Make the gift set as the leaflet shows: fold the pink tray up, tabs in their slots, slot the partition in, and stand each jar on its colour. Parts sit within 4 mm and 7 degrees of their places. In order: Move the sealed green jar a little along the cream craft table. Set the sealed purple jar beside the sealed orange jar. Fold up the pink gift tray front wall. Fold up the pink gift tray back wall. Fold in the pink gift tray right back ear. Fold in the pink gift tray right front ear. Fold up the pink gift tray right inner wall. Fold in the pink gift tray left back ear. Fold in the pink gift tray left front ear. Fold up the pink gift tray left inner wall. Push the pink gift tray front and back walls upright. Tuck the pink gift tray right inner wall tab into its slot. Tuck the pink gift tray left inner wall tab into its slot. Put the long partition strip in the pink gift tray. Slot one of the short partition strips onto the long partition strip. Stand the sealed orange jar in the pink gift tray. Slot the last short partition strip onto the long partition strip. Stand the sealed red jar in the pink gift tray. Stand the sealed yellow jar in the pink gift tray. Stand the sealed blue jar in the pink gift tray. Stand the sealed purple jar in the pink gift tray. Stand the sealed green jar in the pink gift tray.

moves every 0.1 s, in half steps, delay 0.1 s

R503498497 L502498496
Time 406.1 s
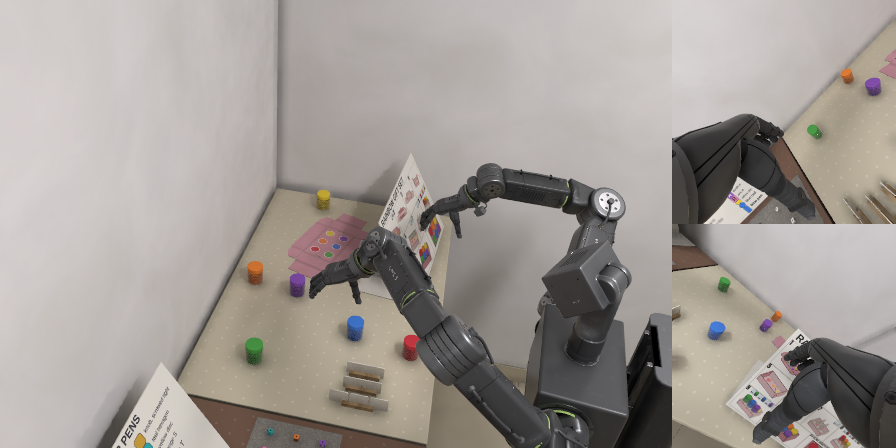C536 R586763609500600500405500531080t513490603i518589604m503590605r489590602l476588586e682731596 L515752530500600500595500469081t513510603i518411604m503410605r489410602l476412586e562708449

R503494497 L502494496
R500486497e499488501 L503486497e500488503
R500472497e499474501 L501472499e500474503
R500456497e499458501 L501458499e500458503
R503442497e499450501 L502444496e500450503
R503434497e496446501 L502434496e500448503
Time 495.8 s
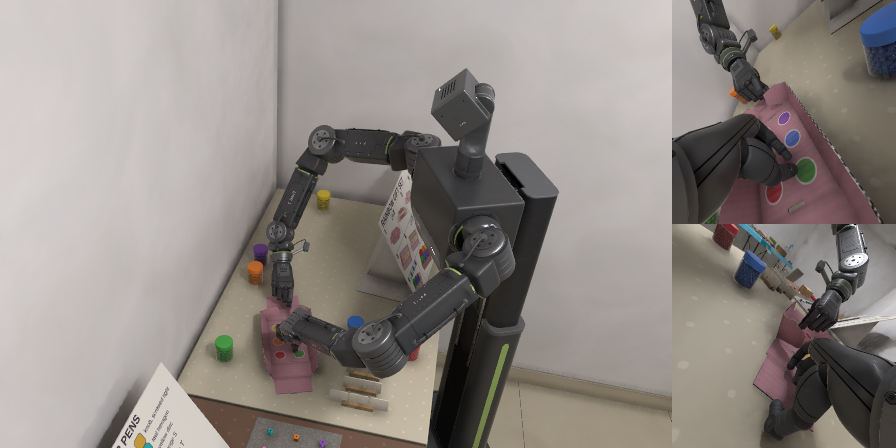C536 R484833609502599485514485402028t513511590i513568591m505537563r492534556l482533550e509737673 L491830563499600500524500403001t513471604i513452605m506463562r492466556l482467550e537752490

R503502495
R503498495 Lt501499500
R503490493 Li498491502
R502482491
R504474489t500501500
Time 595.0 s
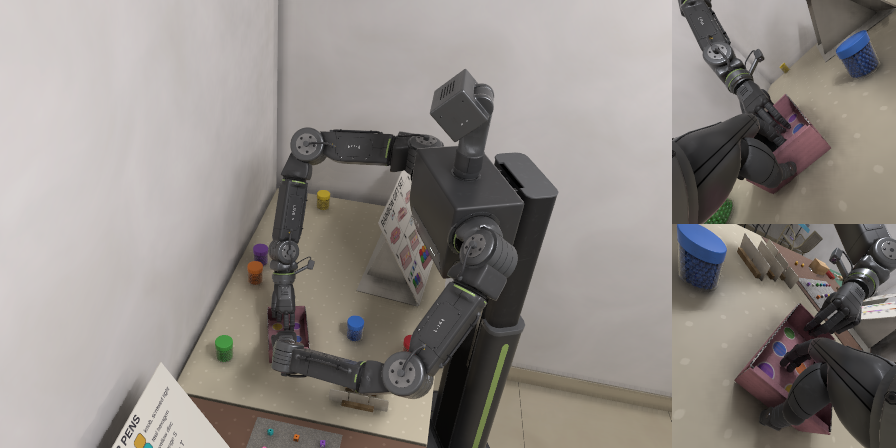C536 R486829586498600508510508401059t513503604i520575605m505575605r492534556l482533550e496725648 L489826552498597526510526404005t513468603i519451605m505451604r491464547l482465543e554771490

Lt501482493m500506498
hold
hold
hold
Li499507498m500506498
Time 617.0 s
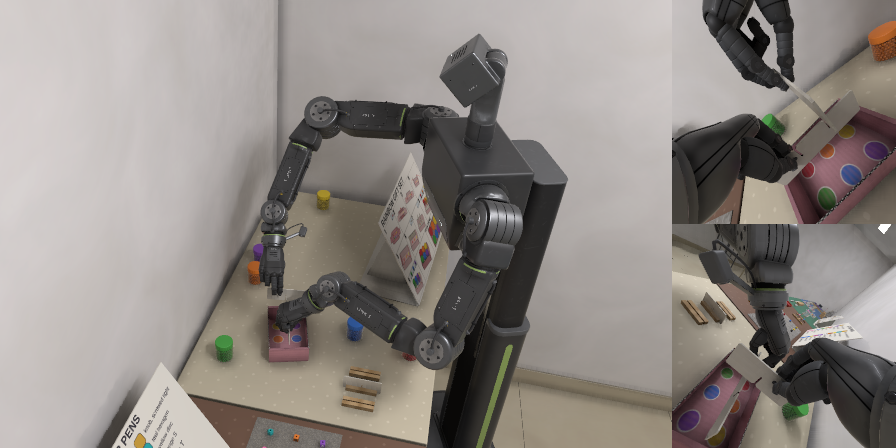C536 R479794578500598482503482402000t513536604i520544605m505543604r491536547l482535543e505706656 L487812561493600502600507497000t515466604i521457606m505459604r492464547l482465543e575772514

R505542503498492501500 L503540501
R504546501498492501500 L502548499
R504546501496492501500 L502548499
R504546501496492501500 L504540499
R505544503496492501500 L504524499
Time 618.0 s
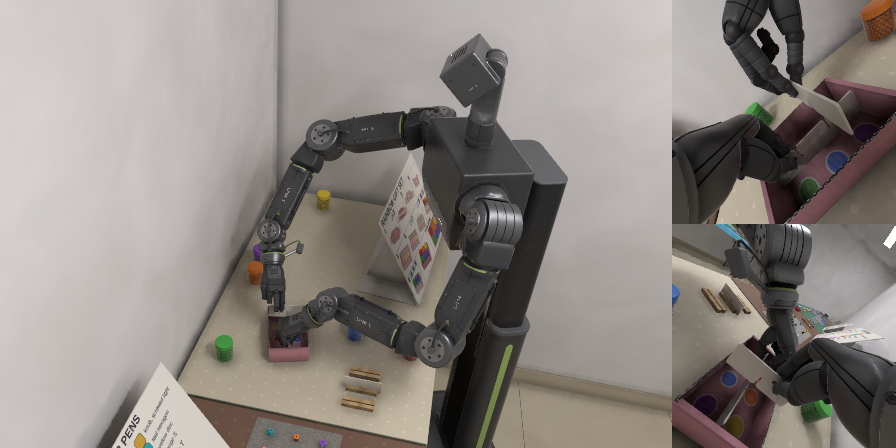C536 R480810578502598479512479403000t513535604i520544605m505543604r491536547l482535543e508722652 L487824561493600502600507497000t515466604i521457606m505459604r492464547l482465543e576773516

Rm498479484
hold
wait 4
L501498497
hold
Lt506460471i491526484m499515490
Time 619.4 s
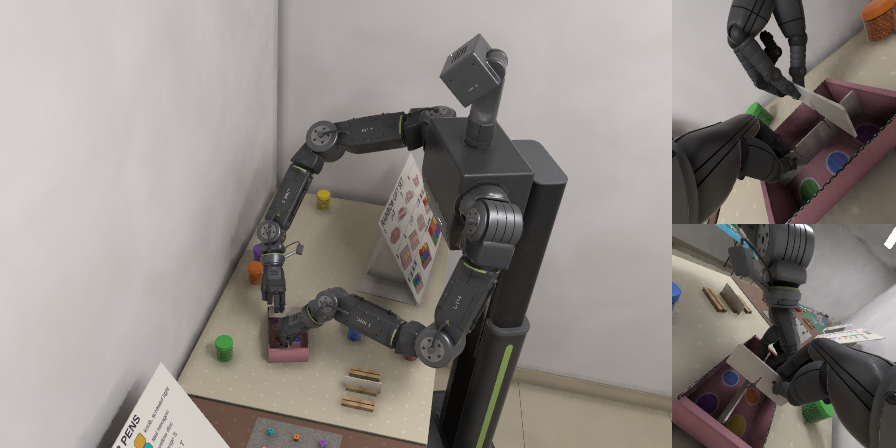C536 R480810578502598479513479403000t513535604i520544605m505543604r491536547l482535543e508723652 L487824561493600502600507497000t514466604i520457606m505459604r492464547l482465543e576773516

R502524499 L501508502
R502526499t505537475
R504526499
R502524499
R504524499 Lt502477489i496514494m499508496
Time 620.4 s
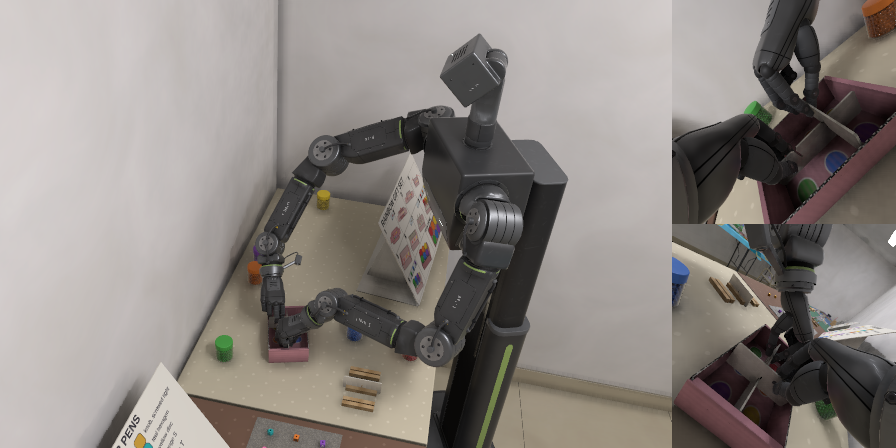C536 R480821578504598479514479403000t513536604i520544605m505543604r491536547l482535543e511733646 L487825561493600501600507498000t514469604i520455606m505457605r492464547l482465543e576773517

R502518499 L502498499t499507500i500489499m500490500r500500502l500501503
R502512499 Lt499509501i500489500m501489501r500501503l500501502
R502508499 Lt499506500r500502506l501502505
Li500497500r500501505l500500503
Lr500500503l500500503
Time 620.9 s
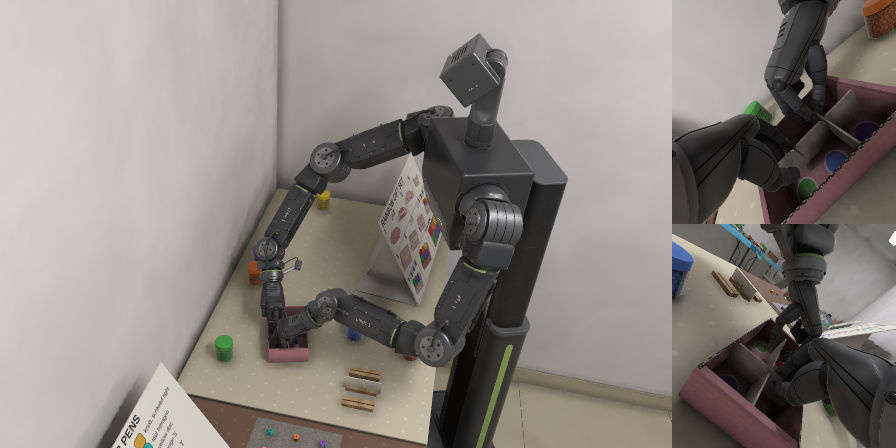C536 R480825578504598479514479403000t513535604i520544605m505543604r491536547l482535543e512735645 L487825561493600502600507498019t513477605i520444606m505446605r492466550l482466546e576773517

Lm500499500r500500502
Lr500500502l501501502
Lr500500502
Rt503529483i496484491m498484489
Rt501511496i499494498m499494497 L502496499
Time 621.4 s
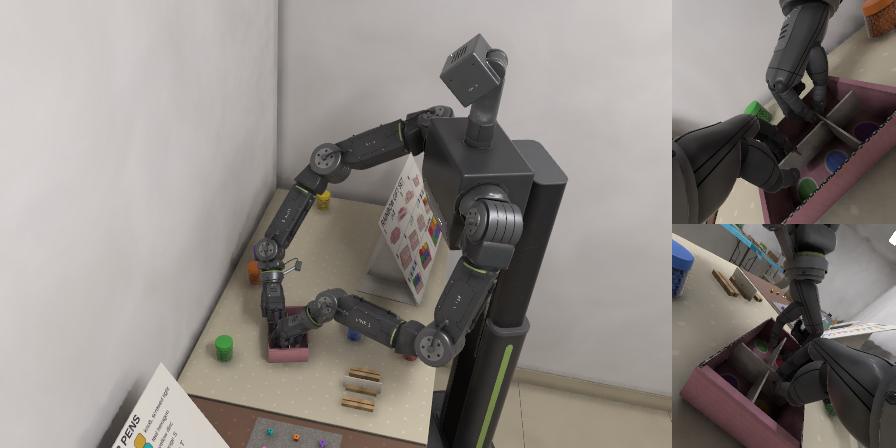C536 R480825578504598480514479403000t513535604i520544605m505543604r491536547l482535543e512735645 L487825561493600501600507498020t513477604i520444606m505444605r492466555l482467549e576773517

Rt500499500i500501500m500501500 L502492499
Rt500499500i500501500m500501500 L502480499
Rt500499500i500502500m500502500 L502466499
R503496501t500499500i500502500 L502456499
R503492501t500495500i500506500m500505500r500499501l500500501 L504454499500504500500t500503500i500497500m500497500
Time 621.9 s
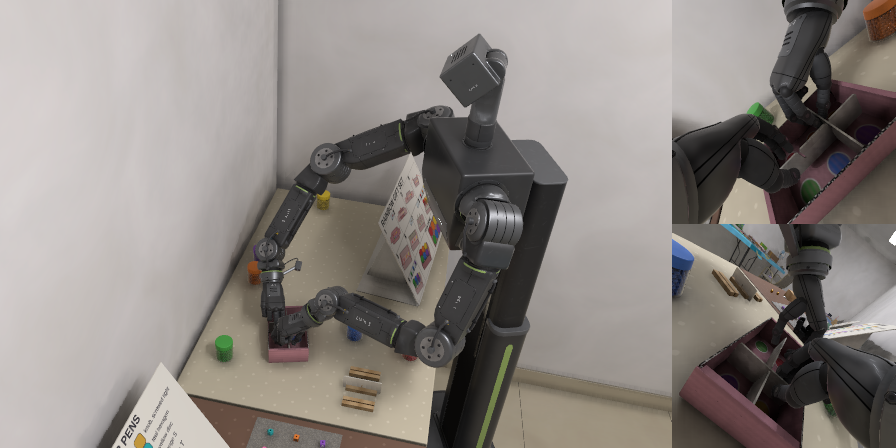C536 R480825578504598480514479403001t513533604i520546606m505546605r491536547l482535543e512735645 L487822561493600502600507498020t513477604i520444606m505444605r492466555l482467550e576773516

R502480499t500490500i500509500m500509500l501498502 L513460494501516502500t500504500i500496500m500496500e497490463
R502466499r500499505l500499503 L524468489501530502500
R502456499t500495500r500499504l501498504 L535476483501542502500m500498500
R501450504502502499500i500501500l500499505 L543484476501546502500
R493448523504512499500t500494500i500506500m500506500r500499503 L550488472501550502500
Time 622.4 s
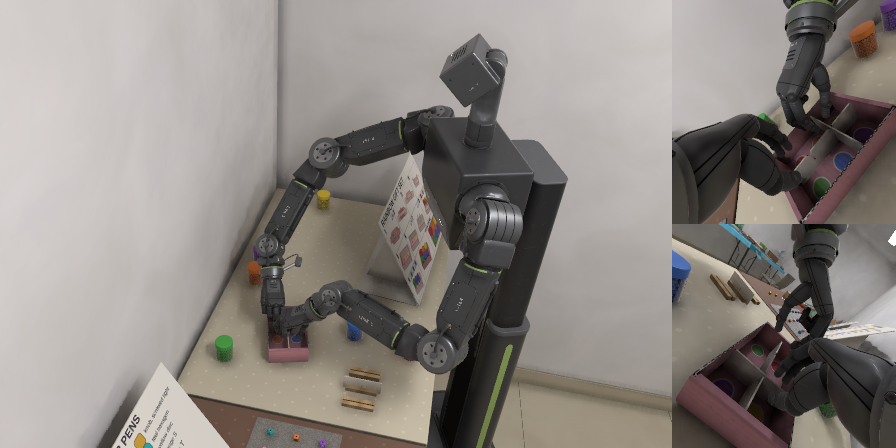C536 R480821578503598480514479403019t513524604i520555606m505555605r491534551l482533546e510731647 L490815560492600503598508484028t513481604i520440606m505440605r492466555l482467550e576771508

R484446549506526500500t500489500i500511500m500511500 L555492468501550504500
R472450580508534500500t500484500i500515500m500516500 L560494465501550504500
R465458603511536501500t500482500i500517500m500517500r500500502l501501501 L564496463501548502500
R458466615510534499500 L565496461503548501500
R457474618510532499500t500493500 L565498459503548501500
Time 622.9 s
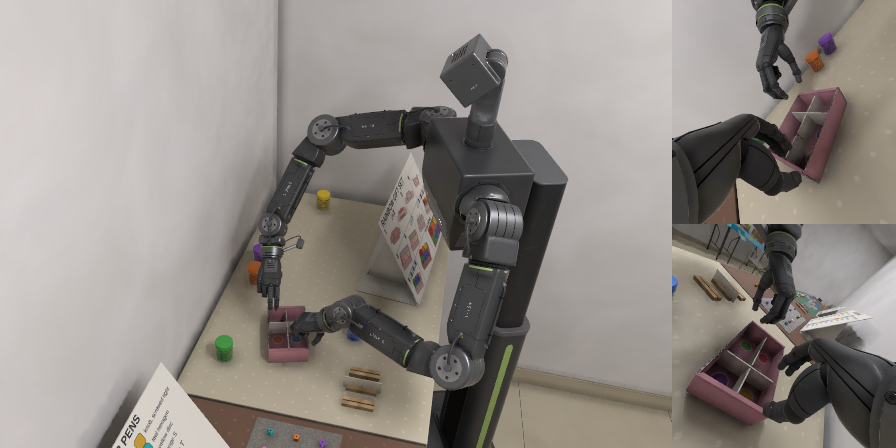C536 R475810592499599485494485401056t513505605i520574606m505574605r492533555l482533550e509717663 L503813553491599506585511448028t513481604i520440606m505440605r492466555l482467550e581760486

R455480619508532500500 L564498457503550501500
R455486619508530500500 L564500457503550501500
R456492620510532497500 L562500458503550501500
R455500619510534497500 L558500459502550499500
R461516604510534497500 L553500461502548499500
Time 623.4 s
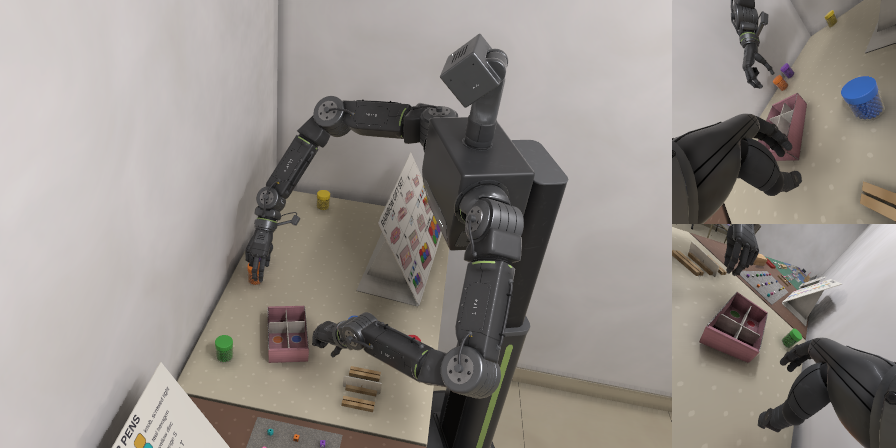C536 R465806615498600491474490404064t513501605i520577606m505577605r492534555l482533550e513713672 L515813545492599509563513424028t513481604i520440606m505440605r492466555l482467550e582748473

R470532585510532497500 L549502462504548499500
R481528554 L543504464504548501500
R491516526 L538504467504548501500
R498504507503504501500 L533504471504550501500
L528504475504550501500
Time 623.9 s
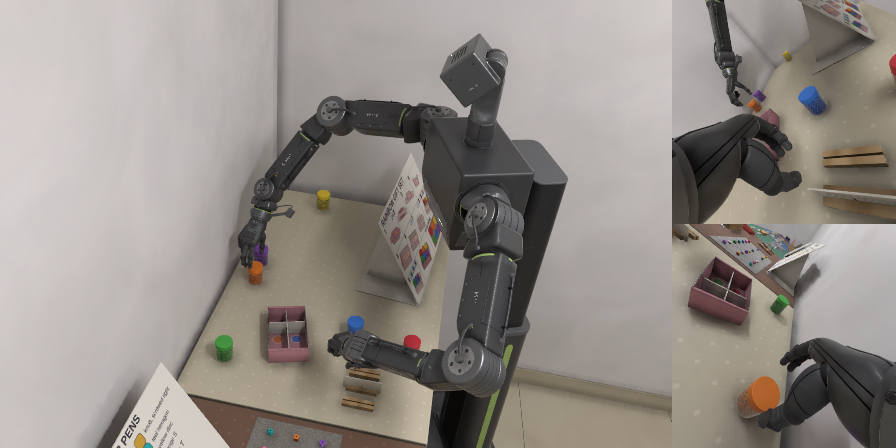C536 R459811631499600496456496410064t513501605i520577606m505577605r492534555l482533550e515715675 L526814537496599514530514406028t513481604i520440606m505440605r492466555l482467550e580736466

L523508478504550501500
L517510482503548501500
L512520486502544499500
L509524489502536499500
L506522492502526499500
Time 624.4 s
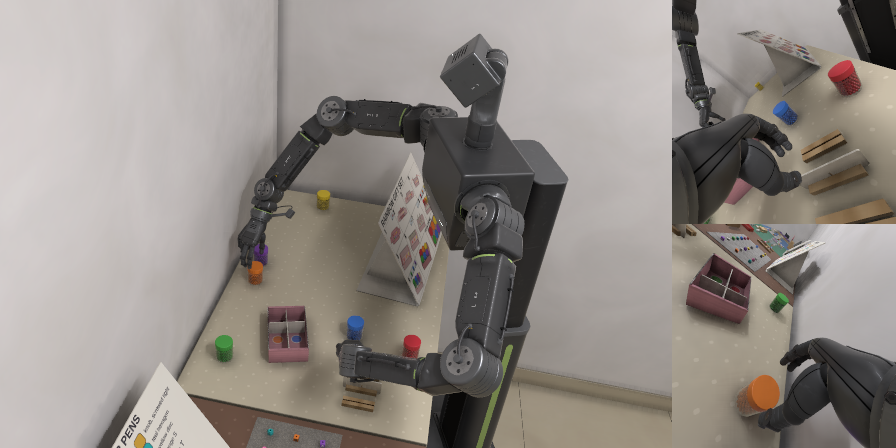C536 R459811631498600497455497411064t513501605i520577606m505577605r492534555l482533550e515715675 L530815533500599517498517401028t513481604i520440606m505440605r492466555l482467550e579738467

L505514494500514500500
R504498501
hold
hold
hold
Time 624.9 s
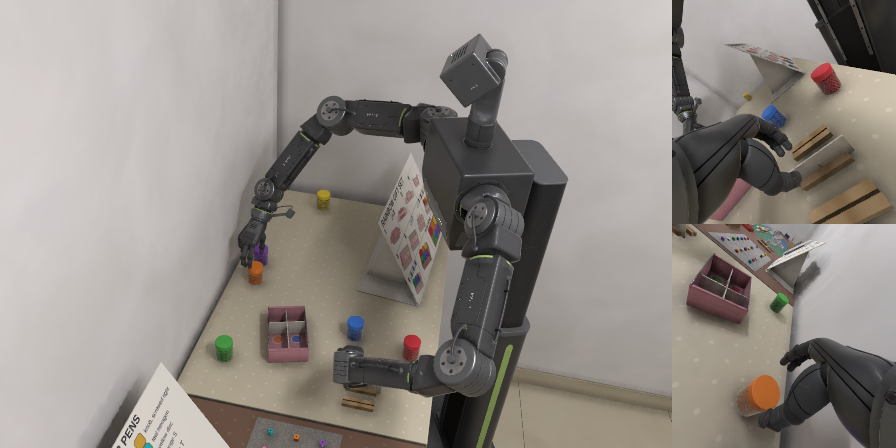C536 R459811631498600497455496411064t513501605i520577606m505577605r492534555l482533550e515715675 L530819532502599517487517402028t513481604i520440606m505440605r492466555l482467550e577740469

hold
Rt500499500i499502500m500496499
Rt500495500i497506500m499481493
Rt500491500i494509499m499464475
Rt500491499i494509498m500466463
Rt500493499
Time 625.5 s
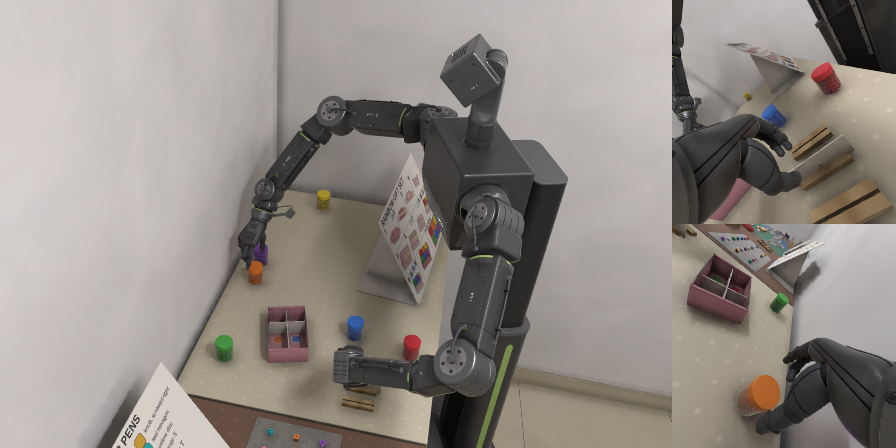C536 R459811631498600497455497411060t513494604i516586605m505548589r492534555l482533550e515715675 L530819532502599517487517402028t513481604i520440606m505440605r492466555l482467550e576740469

Rm501495482
Rm501498494
Rm501500496
Rt500507502i500498501m500500498 L503500501
R502502499t500510501i500492501 L503508501
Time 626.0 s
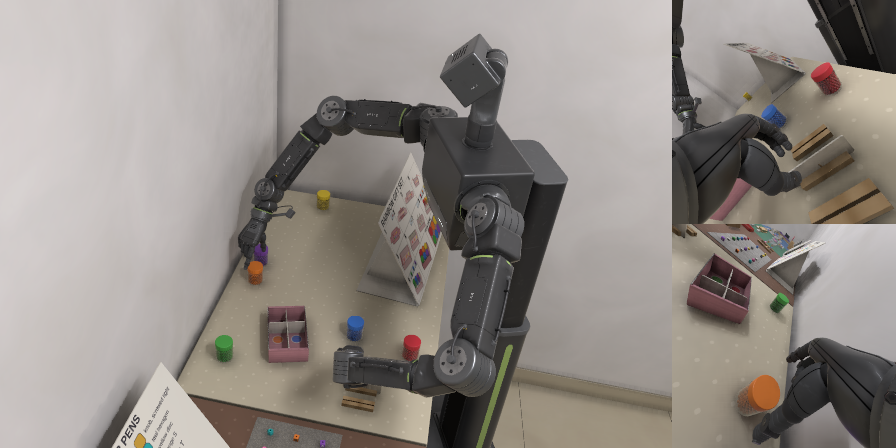C536 R459811631498600497455497411061t513489603i513589604m505536563r492534555l482533550e515715675 L530819532502599517487517402028t513481604i520440606m505440605r492466555l482467550e576740469

R502506499i500489501 L504518501500502500500t500498500i500504500m500503500
R502510499t500505500i500493500 L504532499t500495500i500506500m500505500
R500512500t500504501i500495501 L504538499i500506500m500505500
R503512501t500502500i500499500 L502530499i500506500m500505500
R503514501t500503500i500496500 Lt500497500i500506500m500505500
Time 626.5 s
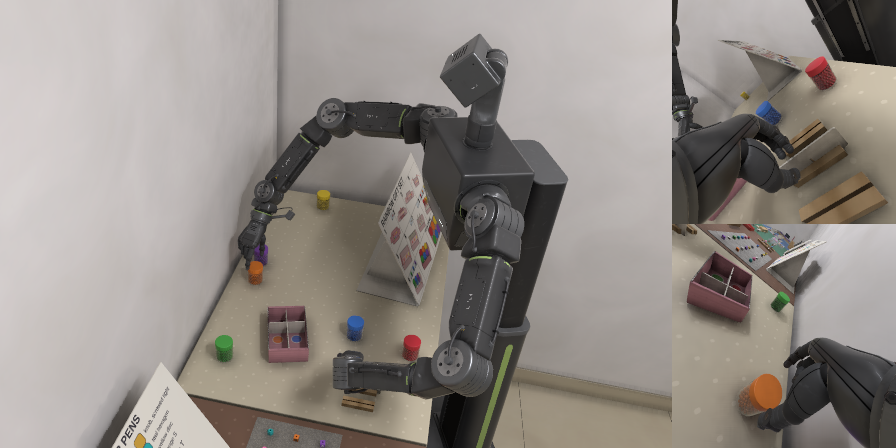C536 R459813631498600497455497411044t513501605i513577606m505537563r492534555l482533550e515716675 L531824532503598517486517403018t513476604i520446606m505445605r492466555l482467550e576743471

R503522501 Lt499497500i500506500m500505500
R502532499t500504500i500495500 Li500506500m500505500
R502528499t501520499i501480499m500500498r500500498l500500498 Lt500496501i500506500m500505500
Rt500503500i500495500m501500500r500501500l500499500 Li500506500m500505500
Rt499504500i499496500m500500501r500500501 Lt500495500m500506500
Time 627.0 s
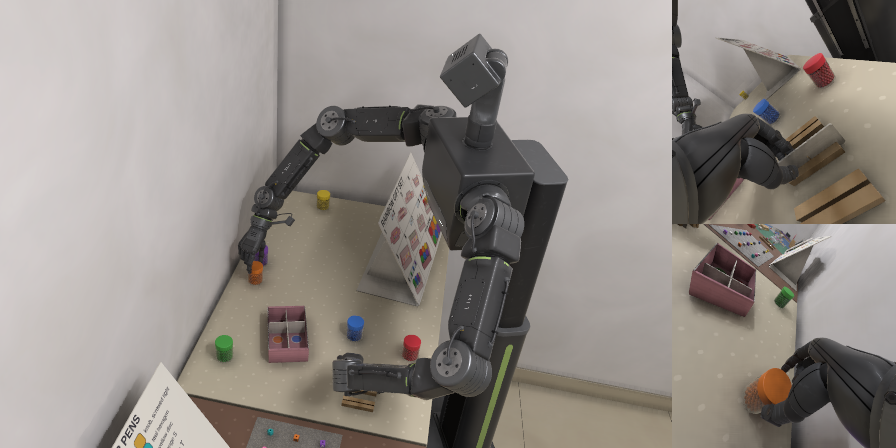C536 R459818631498600497455497411028t513511605i514565605m505537561r492534554l482533549e515721673 L531825532502599517486517402005t513472605i521456606m505453606r492466555l482467550e576744472

Rt500511499i500487498m500499500r500500501 Lt500493499
Rt502530493i503469490m500500497r500500498l500501498 Lt500493499
Rt505544483i507457479l501500498 Lt501490497i498506498m499504498
Rm500500497r500500497l501500498 Lt503475488i495514493m499512492r500500498l500500498
Rt505546480i509457478m500500497r500500498l501500498 Lt506462475i492522488m498519486
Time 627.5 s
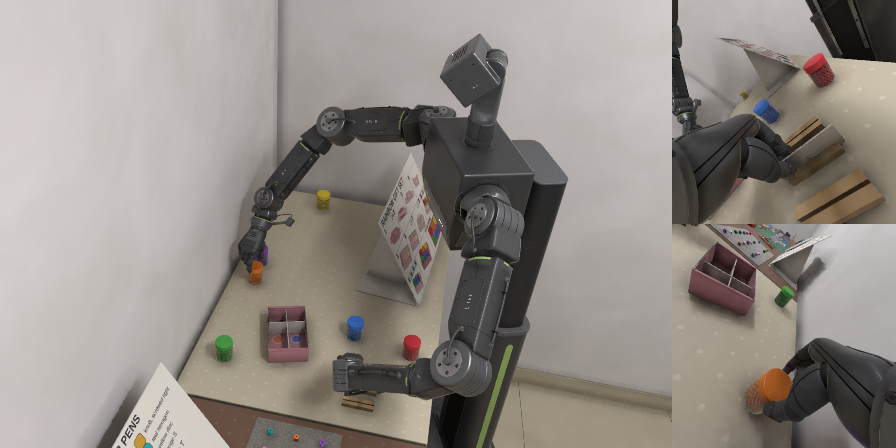C536 R459818631498600497455497411025t513512605i512563605m506536560r492534553l482533548e515722673 L531825532502599517486517402000t512468605i520458605m505457606r492466555l482467550e576744472

Rt503541483i507458480r500500498 L503492501t507460471i491523486m499520485r500500498
R502496499t502534489i506462486m500500497r500500498l500500498 L503482501r500500498l501500498
R502486499t501524493i505468490r500500498l500500498 L503474501r500500498
R503476501t501519496i503473494m500500497r500500498 L497470503500498500500r500500498l501500498e495482489
R503478501t501515497i501479496r500500498l500501498 L474458518500492500500r500500498l500500498
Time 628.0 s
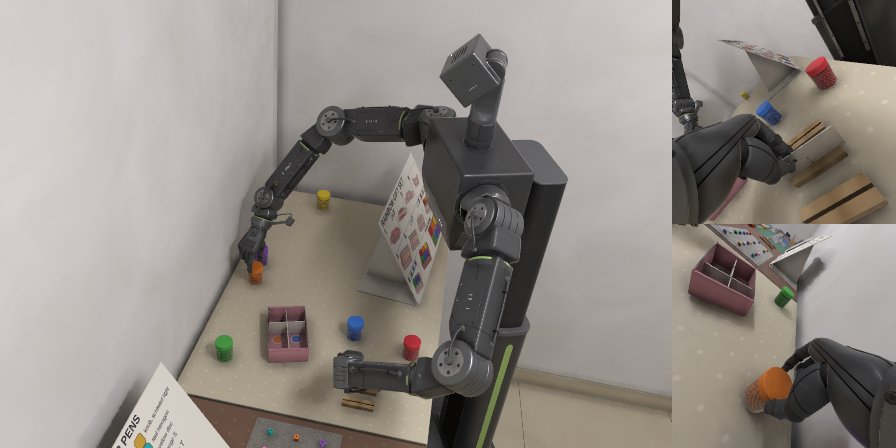C536 R459818631498600497455497411025t512513604i515564605m505536556r492534550l482533545e515721673 L531822532502599517486517402000t512466604i520459605m505458605r492466552l483467547e576743471

Rt501514498i499484497r500501498 L445446538500486500500
Rt502512498i500487497m500501499 L421444556500482500500t508461473r500500498l500500498
Rt502515498i501485497l500501499 L406450567500482500500
Rt502524495i502477494r500501499 L400458571500482500500
Rt503535490i504468488 L399464573501484502500m498520486r499499498l500499499
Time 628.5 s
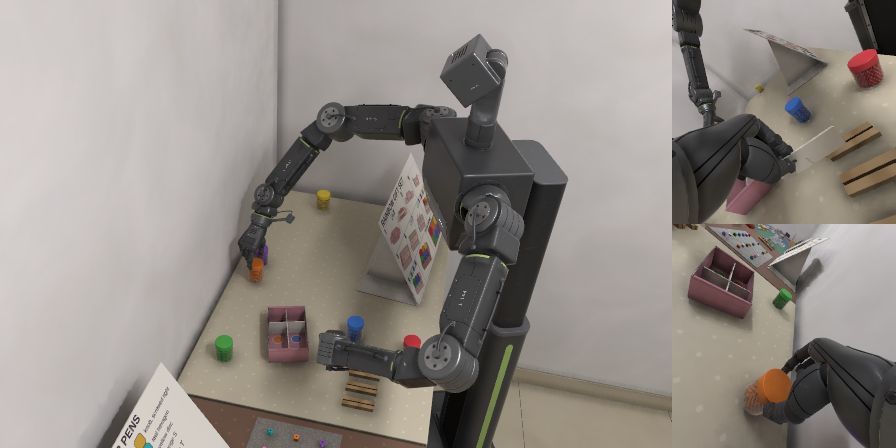C536 R459816631498600497455497411027t513510604i513563605m505537553r492534548l482534543e515719674 L517813541501599517496517401000t512467604i520460605m505458605r492466549l483467544e569741473

Rt504540486i506463484 L399470573501484502500e422510558
Rt504539487i506464485r499501499 L397474574501484502500e419508565
Rt503536489i505465486 L395480574501484502500e420506573
Rt502532491i505469489l500501500 L398488571501484502500
Rt502525495i504476493 L409504564501484502500
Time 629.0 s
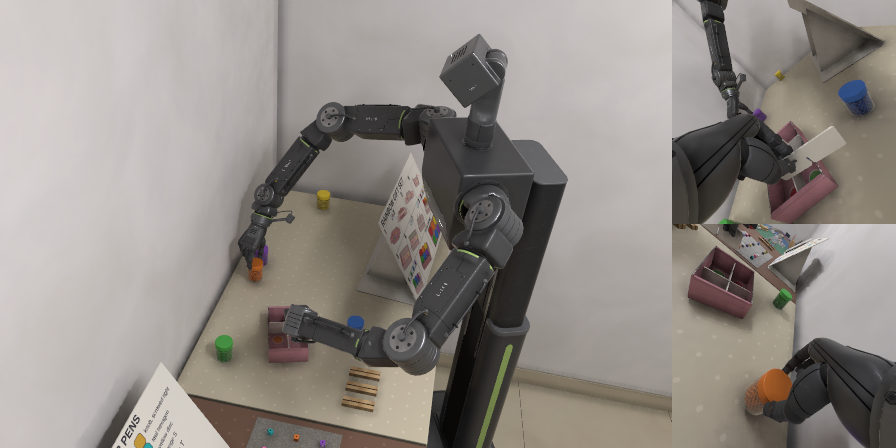C536 R459816631498600497455497411026t513511604i513563605m505537553r491536547l482535543e515719674 L494807557499599517508517402000t512467604i520460605m505458605r491465548l482466543e553744485

Rt502519497i501481496m500501499 L426520552501484502500
R504496499t503516498i498484496 L454522535
Rt503515498i499485497 L476516518499492503500
Rt503515498i501486497
Rt502522496i502481495m500499501
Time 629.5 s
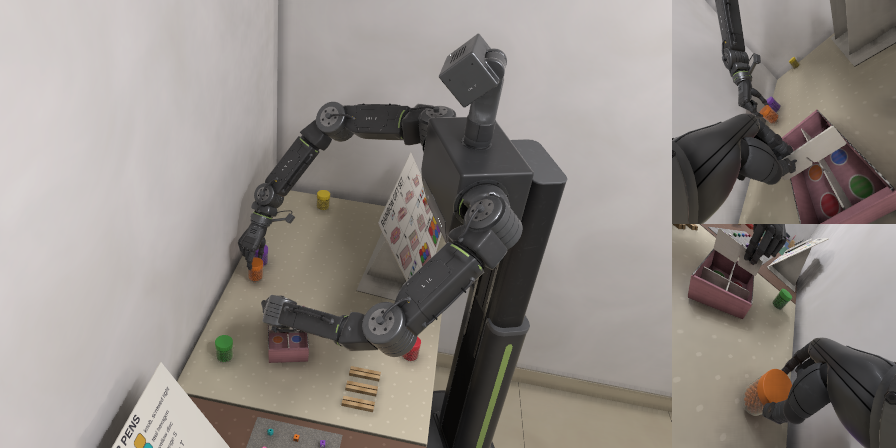C536 R459815631498600497455496411028t513510605i512563605m505538552r491536547l482535543e515719674 L481810566498598517516517403000t512467604i520460605m505458605r491465548l482466543e543746498

Rt502530493i504472491
Rt502535490i505468488
hold
Rt502533491i506469489
Rt501530492i505471490
Rt501526494i505475492m500501499 L504498499
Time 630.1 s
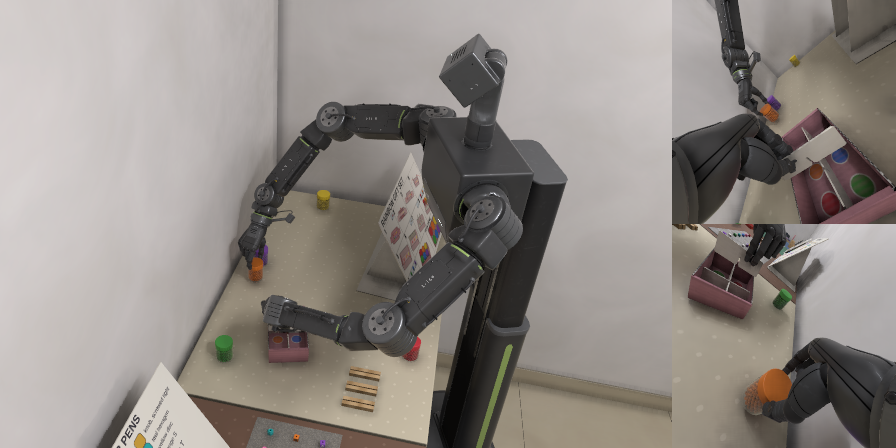C536 R459815631498600497455496411026t513511605i511563605m505537553r491536547l482535543e515719674 L481810565497599517516517403000t512467604i520460605m505458605r491465548l482466543e543746499

R501496497t500521496i504479495
Rt500518497i503483496 L504498499
Rt500517497
L504498499
Rt502523496i502478494 Li491523485r500499499l500499500
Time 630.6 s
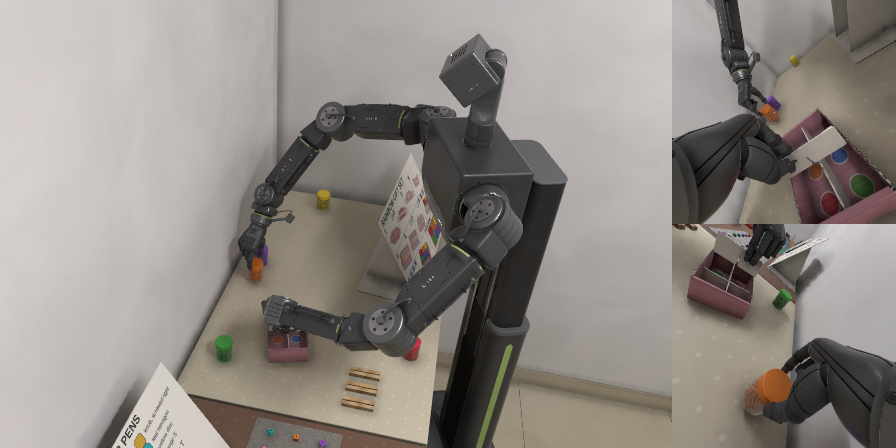C536 R459815631498600497455496411027t512511604i514563606m505538552r491536547l482535543e515718674 L481810565497599517516517403000t512467604i520460605m505458605r491465548l482466543e544746498

Rt503531492i503471490
Rt504535490i504467487
Rt504535490 L504504499499498498500
Rt504534491i505468488 L504514499496494495500
Rt503531492i505470490 L504524499494492495500
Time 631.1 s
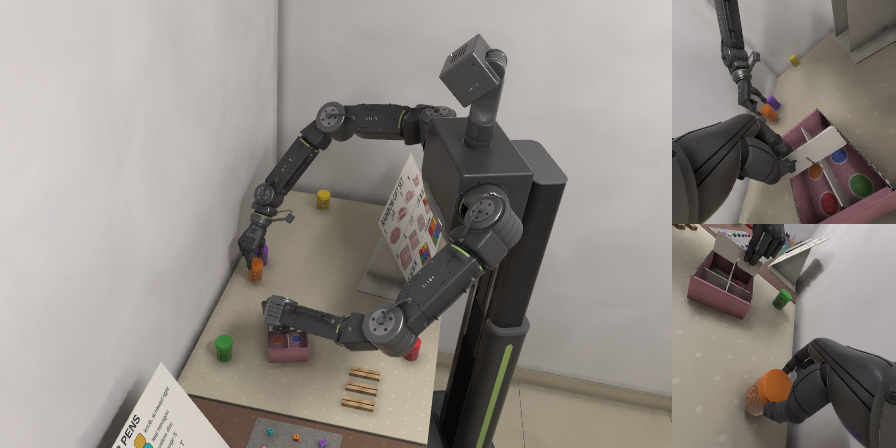C536 R459815631498600497455496411027t512511604i512562605m505538552r491536547l482535543e515718674 L482811565497599517517517403000t512467604i520460605m505458605r491465547l482465543e544746498

Rt502526494i504475492 L504526499
Rt501521496i503480495 L504526499497496499500
Rt501517498i503484497 L504524499
Rt501514498i503486497 L502524499
Rt500513499i502487498 L501524497
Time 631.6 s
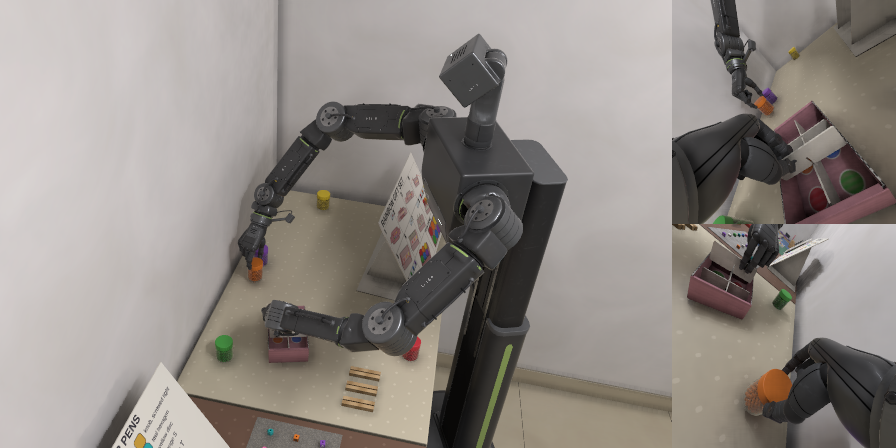C536 R459815631498600497455496411028t513510605i513563605m505538552r491536547l482535543e515718674 L482817565499599514521514403000t512467604i520460605m505458605r491465547l482465543e544748501

Rt501517498i502484497 L501524497
Rt502526495i503477494m500499501 L504526499
Rt503536489i505467487 L504526499
L502524499
Rt502533491i504468488 L502520499
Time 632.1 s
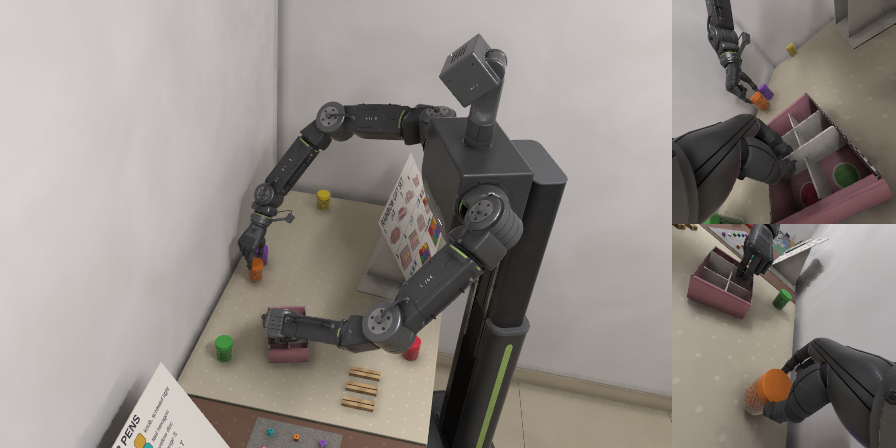C536 R459815631498600497455496411026t512511605i512563605m505537553r491536547l482535543e515718674 L482822565499599514521514403000t512467604i520460605m505458605r491465547l482465543e544751504

Rt502529492i505471490 L502514499
Rt501524495i503476493m500501499
Rt502518497i500481495 L502502499
Rt503516498i499483496
Rt503514498i502486497
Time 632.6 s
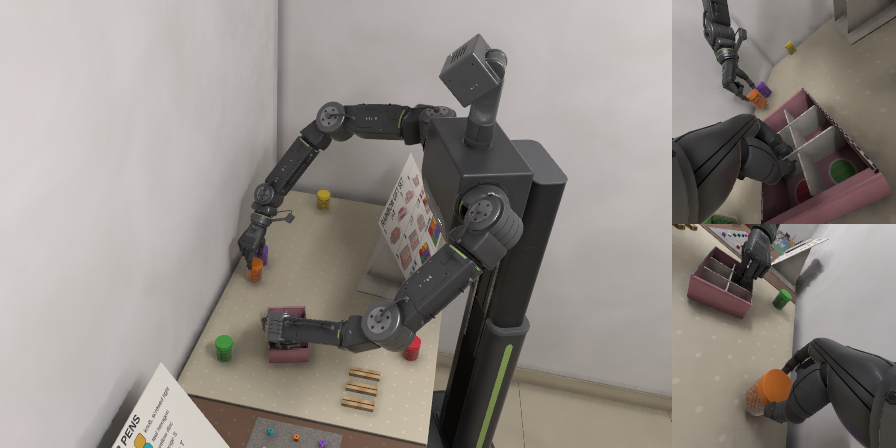C536 R459815631498600497455496411027t512511605i512563605m505538552r491536547l482535543e515718674 L482825565499599514521514403000t512467604i520460605m505458605r491465547l482465543e544752507

Rt502513499i502488498
Rt501517498i502485497
Rt501525495i503477494m500499501r500500501l500499500 Lt509462474i492522487m498519487r500499500
Rt502536490i504468488 Lt504480491i496512494m499510494
Rt503536489i505467487 Lt499500500i500501500m500501500r500501500
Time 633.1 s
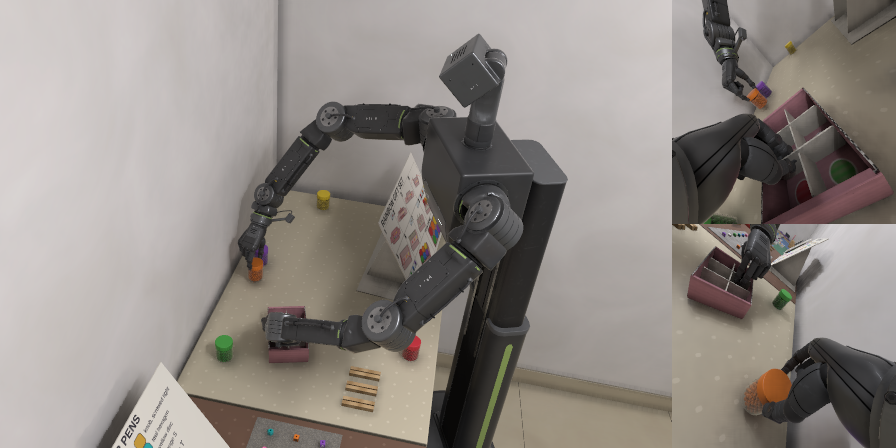C536 R459815631498600497455496411027t512511605i515563606m505538553r491536548l481535543e515718674 L482825565499599514521514403000t513467604i520459605m505458605r492464547l482465543e544752507

Ri503467487r500500499 Lt499501500i500499500m500499500r500501500
Rt505533490i502468487 Lt500501500i501499500m500498500
R514484477499502503500t504530492i505471490l501501500 Lt500501499i500498500m500497499
R531462444495508506500t502522496i503477494m500501499r500501500 L504496499t500502499i500495500m500497500
R548448412494514508500t501518497i499482495 L504486499t501507499i502485499m500491500r500501502l500501503
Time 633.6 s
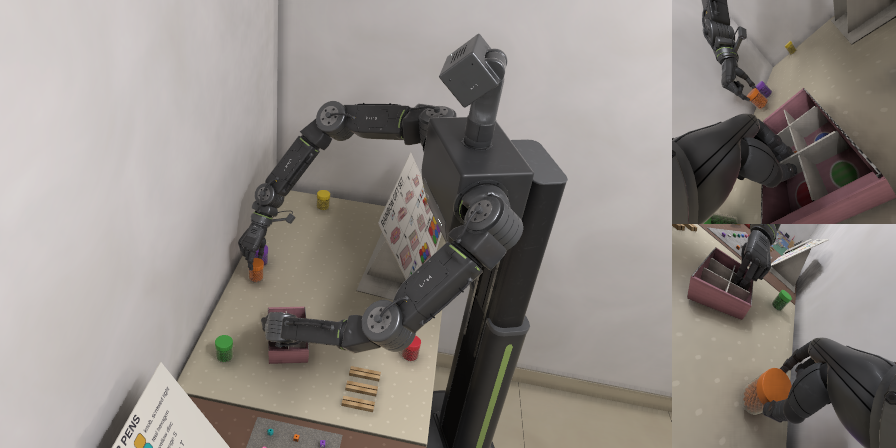C536 R459814629498600497455496411026t513511605i516563606m505537553r491536547l482535543e515718674 L482825565499599514521514403001t512471604i519459605m505455605r492465547l482465543e544752507

R557446392496514508500t502516498i499484496 L504470499t501510500i501481499m500490501r500501505
R558452382497512505500t502514498i501486497 L503458497t501506501i501485500r500501504l501502503e494480475
R554458377499510503500t501513499i501488498 L503452497t500500501i499496500m500498500l501501503e494476473
R549464374498510501500t501520497i502482496m500499501 L526450496500506500500t500503501i499497501m500494500r500500502l500501503e502474458
R546466373499510498500t502530493i504473492r500499500l500499500 L564448497497514499500t500508500i500493500m500489500l500500503
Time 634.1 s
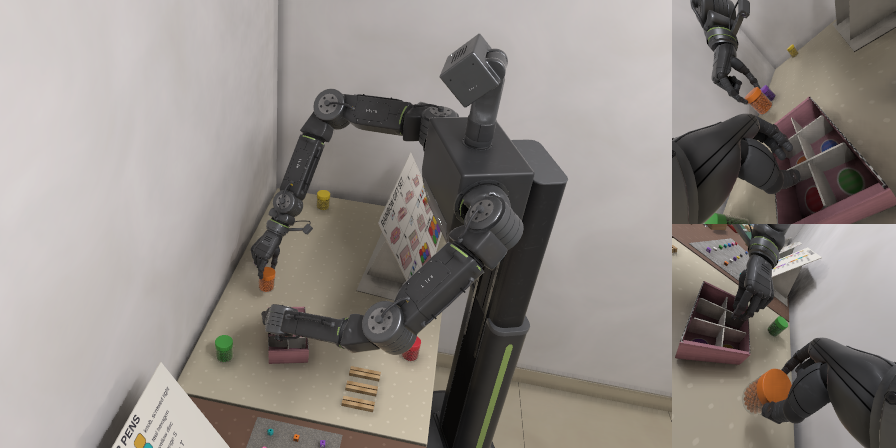C536 R470804606493600495447492416028t513510605i512563605m505538552r491537547l482535543e512708673 L482818565499599514521514403022t512478605i520443605m505445605r492466552l482467547e544749503

R542470372501510496500t502536489i505467487 L603452495496520499500t500514500i500486500m500484500r500500502
R539472369501512496500e467492406 L628458494496522499500t500517500i500483500m500483500r500500502
R534486374503512495500t503534490e475510412 L638470493496520499500t500513500m500488500
R527502385502512493500t505532491i502468488r500501499l500501500e483534417 L640478492496518499500r500500502
R520512414502510493500t505529493i502471490e489538432 L641482494496516499500r500500501
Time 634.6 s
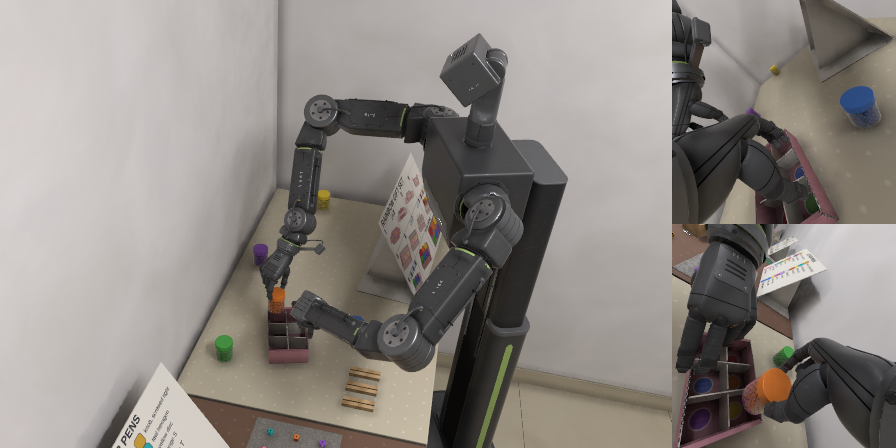C536 R478799579495600496439494421026t511511605i515563606m505537553r491536547l482535543e505705655 L504810564500599511508511401060t512497605i520424606m505424606r492466555l482467550e551744488

R510510451t504524495i501477493m500501499e496528459 L641484494497516499500
Rt503519497i499481495e499516484 L643486496497514499500t500501500
Rt504520496i496479494 L643490496497516499500
L643492496496516499500
Rt501519497i501482496 L641494496496516499500
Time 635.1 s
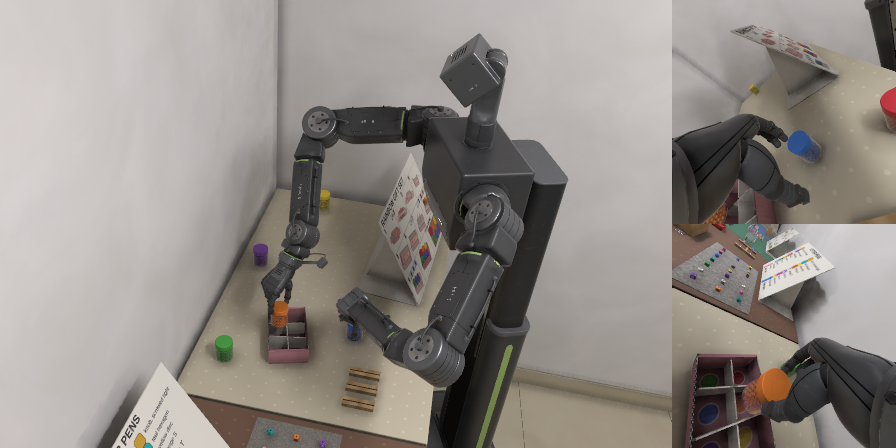C536 R480801571498600497436496423027t515511605i513563605m505538552r491537547l481535543e504709647 L533807563500600508497508400063t512499605i520423606m505423605r492466555l482467550e563741476

R503498501t500520497i502481496 L641498494496516499500
Rt500523496i503479495 L641502494496518499500
L630514495496518499500
Rt499521496i503480495 L614526496496518499500
Rt499519496i503481495 L584528499496514501500
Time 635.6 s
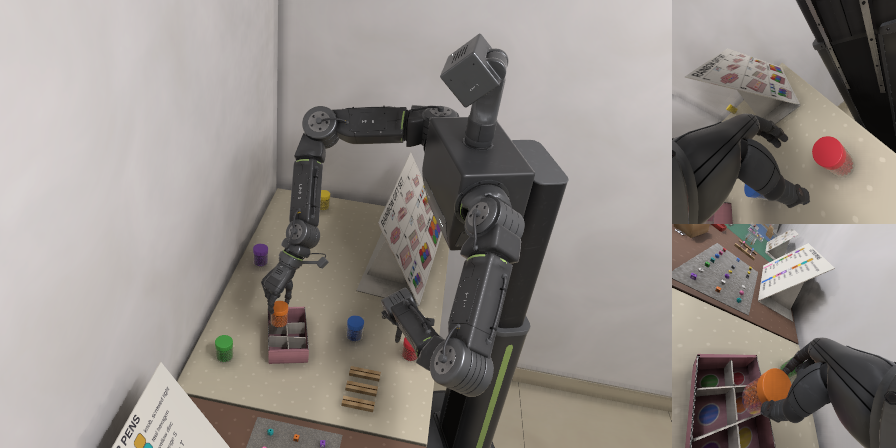C536 R480801571498600497436496423027t515511605i511563606m505538552r491537547l481535543e504709647 L562808561500600505485505401063t512499605i520423606m505423605r492466555l482467550e575741470

Rt499518497i503482496 L550520499
L523510501
Rt500525495i504477494
Rt501528494i504474492
Rt501529493i504473491 L503500501
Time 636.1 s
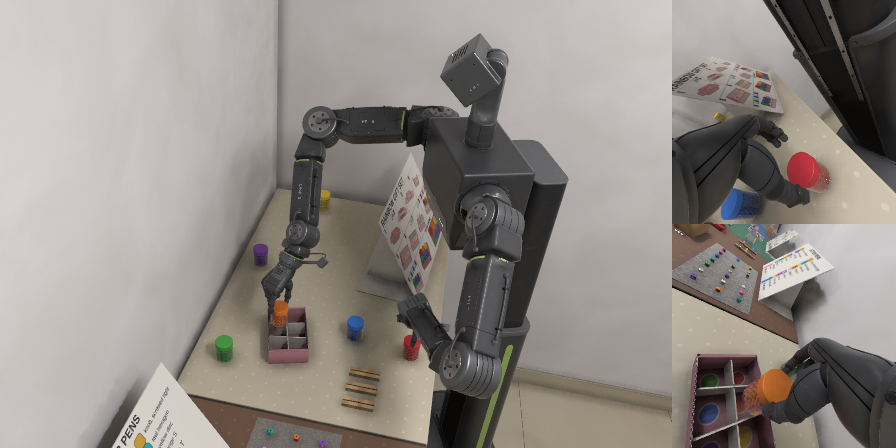C536 R480801571498600497436496423027t513511605i513563606m505538552r491537547l481535543e504709647 L570811561500600503480503402063t512499605i520423606m505423605r492466555l482467550e580743470

hold
Rt502529493
Rt503530492i502472490
Rt504529493
R501500504t504527494i503473491 L501500502
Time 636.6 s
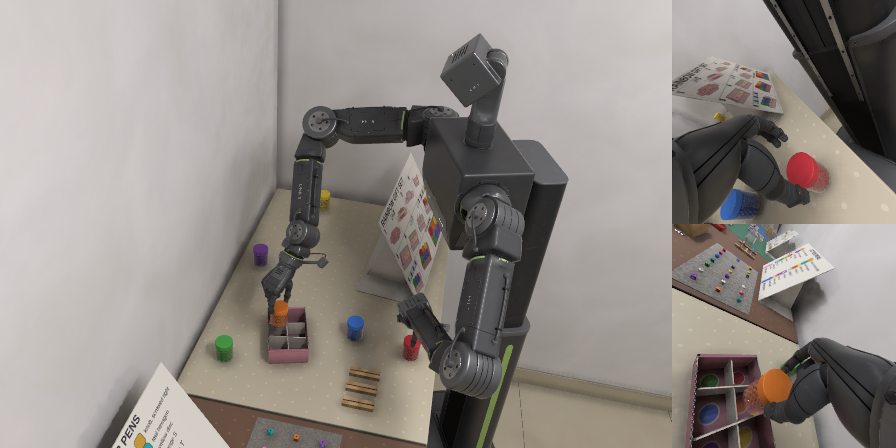C536 R480801571498600497436496423027t512511604i512563605m505538552r491537547l481535543e504709647 L570811561500600503480503402063t512499605i520423606m505423605r492466555l482467550e580743470

Rt503524495i504477493
Rt501520496i503481495
R501498504t500518497i501483496 L501500502
hold
Rt501520497i502481495
Rt502523496i503479495
